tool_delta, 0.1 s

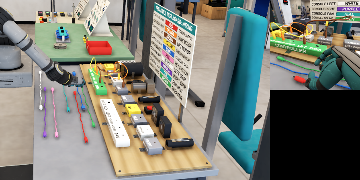R -248 679 1645, -15 72 68, 97 -1 23, 10, tips 14 23 90, 14 56 91, 5 37 62. Base. Camera 1542, 3 38 92, 100 -7 0

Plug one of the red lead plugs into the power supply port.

R487497509500501501499t500500500m499500499 B500500500
